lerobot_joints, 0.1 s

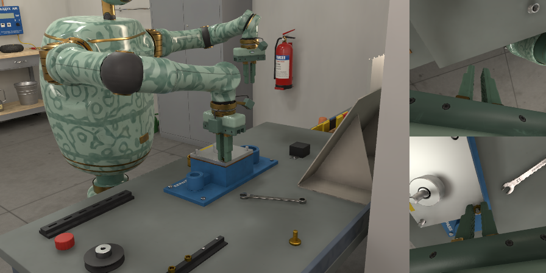R joints 99 34 -102 101 -119 95 -28, 477 -143 97, 0 0 -100, 92 -39 0, 12. L joints 93 72 -73 114 140 -128 34, 419 361 212, 0 0 -100, -80 -59 0, 13. Torso joints 330. Base. Camera 799 -1126 491, -34 89 -31, 94 35 -4
{"right_j1.pos": 99.1, "right_j2.pos": 33.7, "right_j3.pos": -102.2, "right_j4.pos": 101.0, "right_j5.pos": -119.0, "right_j6.pos": 94.7, "right_j7.pos": -28.2, "right_grip.pos": 11, "left_j1.pos": 93.0, "left_j2.pos": 71.6, "left_j3.pos": -73.3, "left_j4.pos": 113.6, "left_j5.pos": 139.7, "left_j6.pos": -127.9, "left_j7.pos": 34.3, "left_grip.pos": 12, "t1.pos": 329.7, "forward.pos": 0.0, "left.pos": 0.0, "turn_left.pos": 0.0}

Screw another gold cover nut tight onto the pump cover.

{"right_j1.pos": 96.7, "right_j2.pos": 34.1, "right_j3.pos": -98.8, "right_j4.pos": 100.8, "right_j5.pos": -121.7, "right_j6.pos": 97.6, "right_j7.pos": -2.3, "right_grip.pos": 0, "left_j1.pos": 93.0, "left_j2.pos": 71.6, "left_j3.pos": -73.4, "left_j4.pos": 113.6, "left_j5.pos": 139.7, "left_j6.pos": -127.9, "left_j7.pos": 34.3, "left_grip.pos": 12, "t1.pos": 329.8, "forward.pos": 0.0, "left.pos": 0.0, "turn_left.pos": 0.0}
